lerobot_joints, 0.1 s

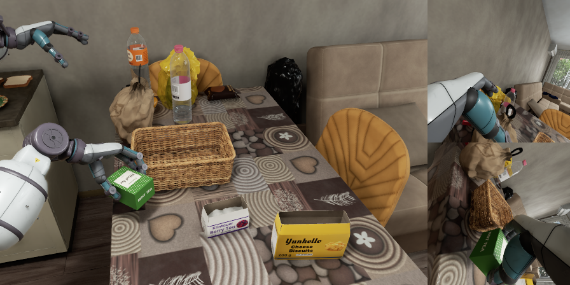R joints 80 44 -50 113 29 -71 5, 808 -183 138, 41 -35 -84, 75 65 10, 76, tips 22 9 153, 30 105 154, 5 105 155. L joints 92 57 -48 136 17 -96 121, 728 234 408, 77 -29 -57, -52 -80 -29, 119, tips 21 13 152, 30 -130 154, 6 -130 154. Torso joints 385. Camera 787 -938 761, 29 78 -56, 94 -35 0
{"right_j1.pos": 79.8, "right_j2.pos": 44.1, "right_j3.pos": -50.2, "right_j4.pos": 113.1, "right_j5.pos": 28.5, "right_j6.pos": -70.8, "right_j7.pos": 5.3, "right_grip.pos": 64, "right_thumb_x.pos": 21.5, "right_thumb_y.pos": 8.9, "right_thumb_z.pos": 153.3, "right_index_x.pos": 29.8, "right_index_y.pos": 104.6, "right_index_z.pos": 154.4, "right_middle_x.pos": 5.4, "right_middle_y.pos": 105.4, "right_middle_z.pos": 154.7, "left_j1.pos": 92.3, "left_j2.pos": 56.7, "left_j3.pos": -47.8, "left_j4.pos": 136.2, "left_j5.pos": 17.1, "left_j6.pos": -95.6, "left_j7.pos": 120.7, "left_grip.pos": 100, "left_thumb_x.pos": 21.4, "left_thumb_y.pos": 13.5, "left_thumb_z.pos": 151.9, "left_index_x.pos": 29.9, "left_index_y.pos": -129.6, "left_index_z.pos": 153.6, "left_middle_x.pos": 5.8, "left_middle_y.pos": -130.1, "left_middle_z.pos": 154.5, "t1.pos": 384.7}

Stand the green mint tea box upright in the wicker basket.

{"right_j1.pos": 81.8, "right_j2.pos": 44.1, "right_j3.pos": -49.8, "right_j4.pos": 112.7, "right_j5.pos": 32.6, "right_j6.pos": -70.0, "right_j7.pos": 1.8, "right_grip.pos": 51, "right_thumb_x.pos": 21.4, "right_thumb_y.pos": 17.5, "right_thumb_z.pos": 153.3, "right_index_x.pos": 29.8, "right_index_y.pos": 100.6, "right_index_z.pos": 154.4, "right_middle_x.pos": 5.4, "right_middle_y.pos": 101.1, "right_middle_z.pos": 154.4, "left_j1.pos": 92.2, "left_j2.pos": 56.8, "left_j3.pos": -47.8, "left_j4.pos": 136.2, "left_j5.pos": 17.1, "left_j6.pos": -95.5, "left_j7.pos": 120.8, "left_grip.pos": 100, "left_thumb_x.pos": 21.3, "left_thumb_y.pos": 13.5, "left_thumb_z.pos": 151.9, "left_index_x.pos": 29.9, "left_index_y.pos": -129.5, "left_index_z.pos": 153.6, "left_middle_x.pos": 5.8, "left_middle_y.pos": -130.1, "left_middle_z.pos": 154.5, "t1.pos": 384.8}
